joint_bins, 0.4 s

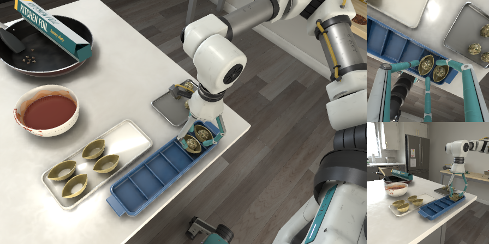R joints 119 44 -106 123 -75 82 -5, 374 -98 51, 0 0 -100, -15 -99 0, 54, tips 0 -33 199, 28 16 199, -29 16 199. Torso joints 299. Base. Camera 235 261 656, 27 -51 -81, -77 -62 14

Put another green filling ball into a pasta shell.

132 147 121 113 127 135 138 80 128 128 128 128 128 128 128 128 128 128 128 128 128
